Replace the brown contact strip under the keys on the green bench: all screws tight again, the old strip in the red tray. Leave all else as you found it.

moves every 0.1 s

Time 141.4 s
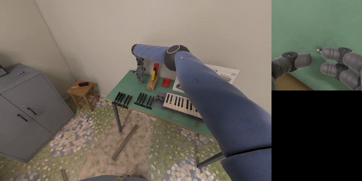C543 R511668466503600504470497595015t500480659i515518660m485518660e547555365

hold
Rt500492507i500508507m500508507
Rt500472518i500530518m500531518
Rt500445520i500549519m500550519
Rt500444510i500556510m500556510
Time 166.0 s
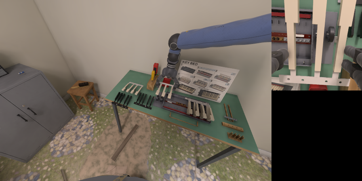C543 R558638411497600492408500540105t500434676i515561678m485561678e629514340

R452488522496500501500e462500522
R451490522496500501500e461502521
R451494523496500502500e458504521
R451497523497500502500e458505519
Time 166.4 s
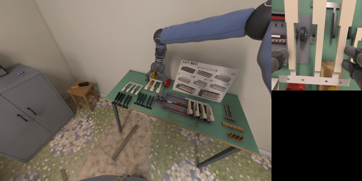C543 R537634421494599485408501540105t500434676i515561678m485561678e607514351

R451500523497500502500
R451502523497499502500
R451504523497499502500e447506515
R451506523497500501500e440504513
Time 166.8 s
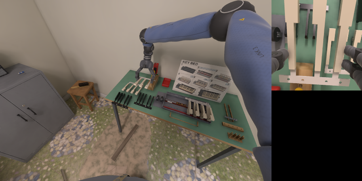C543 R515635430492597479408501539105t500434676i515561678m485561678e582518359

R453507523497500501500e441511511
R455511523497500502500e440520510
R464521522496500502500e442531508
R474531519496500502500e447537505
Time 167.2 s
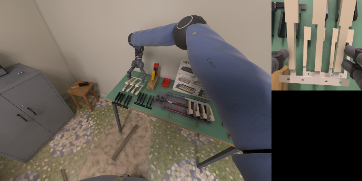C543 R497642440489595472408500539105t500434676i515561678m485561678e551528363

R487539512e472538504
R499543505499500500500e494533505
R505537502
R501528500
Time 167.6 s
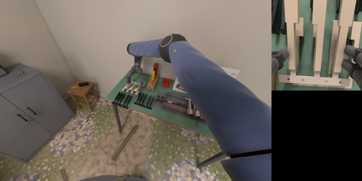C543 R496659442488595470408501539105t500434676i515561678m485561678e539543364

R499519500
R499514500
R500507501
R500502500501500500500
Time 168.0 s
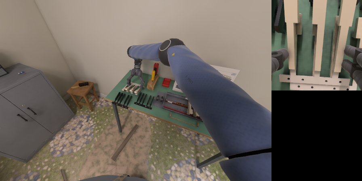C543 R496663442488595471408501539105t500434676i515561678m485561678e539548364

hold
R499501500
Rt500513501
Rt500509502i500495501m500494501
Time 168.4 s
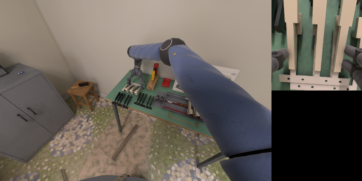C543 R496663442488595471408501539105t500434677i515561678m485561678e540547364

Rt500496504i500501502m500507503
Rt500483502i500519502m500515502
Rt500477499i500523500m500527499
Rt500483498
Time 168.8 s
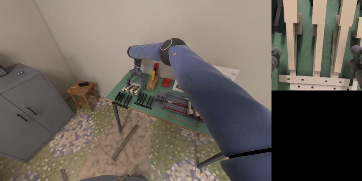C543 R496664442488595471408500539145t500414678i515581680m485583680e540548364

Ri500511498m500513497
Rt500496499i500508498
Rt500496499
R499499500t500502499i500498499m500497500
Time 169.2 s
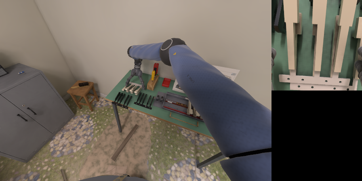C543 R496664442488595471408500539152t500408677i515590678m485590678e540547364

R500492500t500512500i500488500m500488500
R502484499500499500500i500488500m500488500
R504480497500497500500t500510500i500489500m500489500
R507480494501496500500t500507500i500489500m500489500
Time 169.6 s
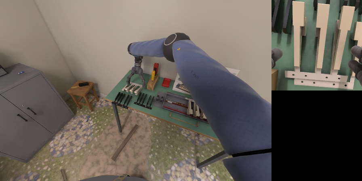C543 R498657441489595471407500536130t500422677i515575678m485575678e543542364

R511483492501495500500t500506500i500489500m500488500
R515486491501493500500t500506499i500489500m500488500
R516491489501492500500t500507499i500489500m500488500
R517493488501492500500t500507500i500488500m500488500
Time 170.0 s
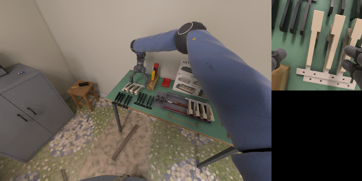C543 R505652437492596473403499526107t500431677i515561678m485560678e554533364

R518496488501491500500t500508500i500488500m500488500
R518497488501491500500t500509500i500488500m500488500
R518499488502491499500t500509500i500488495m500488494e527482495
R518501488502491499500t500509500i500488490m500488489e525484495
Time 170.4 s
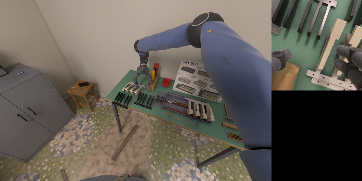C543 R513651432497597475401499512081t500441677i515545675m485544675e564526363

R518500488501491500500t500510500i500487483m500487483e525487495
R519501488501491500500t500509500i500489487m500489488e527487494
R519502488502491500500t500511492i500490492m500490493
R518502487502491500500t500512487i500490498m500491498e529492494
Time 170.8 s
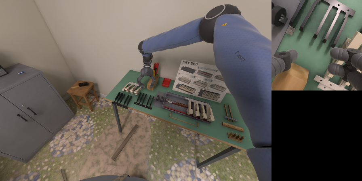C543 R522652427500597478400499498053t500455673i515530660m485530660e574520361

R518502487501491500500t500512484i500488499m500487499e531500495
R518502488501491500500t500512489i500489500m500493500e528499495
R518502488501492499500t500509494i500495500m500495500
R519501488502492499500t500507498i500497500m500497500
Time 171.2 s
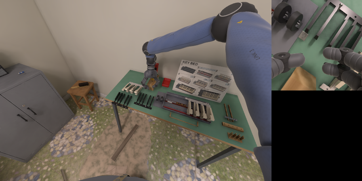C543 R531653421503598480401500484029t500469658i515520660m485520660e584519359

R518501488502491500500t500505500
R518501489501491500500t500505500e528495491
R518501489501491500500t500507500i500499500e531503492
R520501490502491500500t500506500
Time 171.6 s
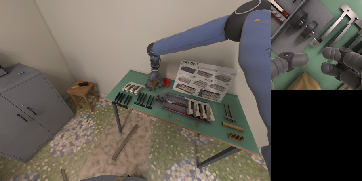C543 R540653417505598483404500471020t500476659i515518660m485518660e594517356

R520500490502491500500t500506500
R519498490501491501500t500501499i500498499m500498499
R519497490501491501500t500502500i500500501m500499500e530497488
R520496491502491500500t500501499i500499499m500498499e534504488
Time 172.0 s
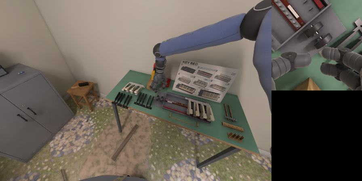C543 R549652413506599487410500457016t500480658i515518660m485517660e604515352

R520496491501491500500t500501500i500501500m500501500
R520496491501491501500
R519497491501491501500m500501501
R520497490501491501500
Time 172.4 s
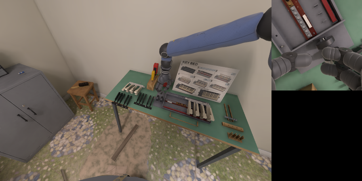C543 R558651409506599490417500445016t500480658i515518660m485518660e615514347

R520497491501492501500
R520498491501492501500e530501484
R520500490501491501500e534509483
R520501490501491501500e533507482
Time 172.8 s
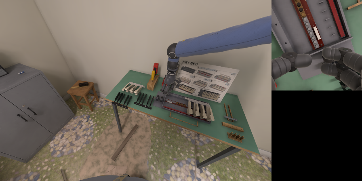C543 R568651405506600493425500434016t500480658i515518660m485518660e626514342

R520501490501491501500e528501482
R519500491501491501500
R519500490501491501500e530506481
R519500490501491502500e534513479
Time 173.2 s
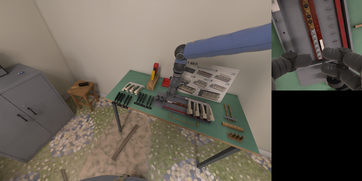C543 R577651401504600496435500424016t500480658i515518660m485518660e636515335

R520502490501491502500e531510479
R520503491501491501500
R519502491501492501500
R519504490501492501500
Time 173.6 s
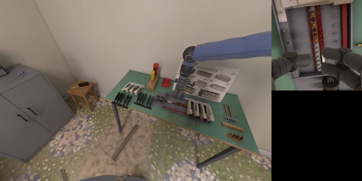C543 R586652397502600498446499416016t500480658i515518660m485518660e646517328

R519506490501491501500
R518508491501492501500
R516511492501493501500e524514481
R514514493501493501500e525523482
